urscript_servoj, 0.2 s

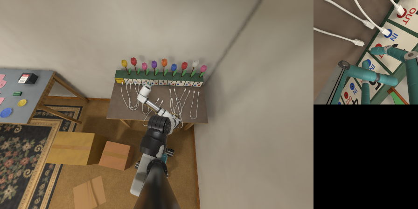R joints -19 21 29 116 -5 -84 56, 290 -694 918, 18 -62 -77, 20 -74 64, 47, tips 0 54 154, 16 9 200, -16 8 200. Torso joints 490. Base. Head -72 66. Camera -9 -67 1991, 12 -38 -92, -95 -31 0
servoj([-0.3376, 0.3657, 0.5094, 2.0304, -0.0955, -1.4622, 0.9815])
rq_move(187)
set_thumb([0.000, 0.054, 0.154])
set_index([0.016, 0.009, 0.200])
set_middle([-0.016, 0.008, 0.200])
set_torso([0.490])
set_base([0.000, 0.000, 0.0000])
set_head([-1.2604, 1.1510])

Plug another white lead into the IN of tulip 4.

servoj([-0.3377, 0.3575, 0.5009, 2.0072, -0.1075, -1.4377, 0.9889])
set_thumb([0.000, 0.053, 0.154])
set_middle([-0.015, 0.008, 0.200])
set_base([0.000, 0.000, -0.0001])
